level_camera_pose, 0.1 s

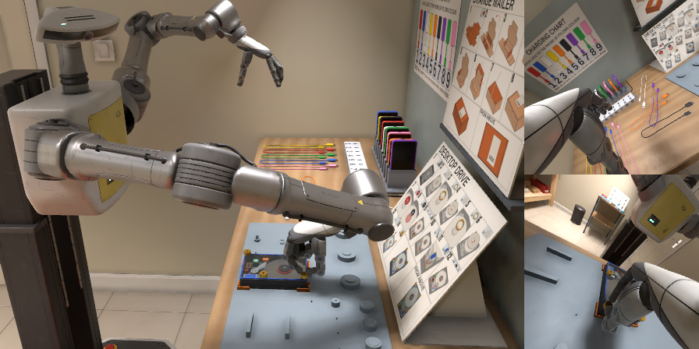R 79 610 916, -4 100 1, -93 -4 36, 1, tips 18 38 123, 19 63 124, 7 48 68, -11 46 60. L -18 326 1558, 0 100 0, -100 0 9, 104, tips 9 10 133, 25 -112 135, 6 -113 135, -11 -113 131. Base. Camera 662, -1 38 92, 100 2 0
R520653479496600501407496536001t500500500i500500500m500500500r500500500 L496582640500600500400500509104t500500500i500500500m500500500r500500500 B500500500

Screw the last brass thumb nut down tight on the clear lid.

R520653479498600503440496580000t501511496i502491496 L495582640500600500400500509104
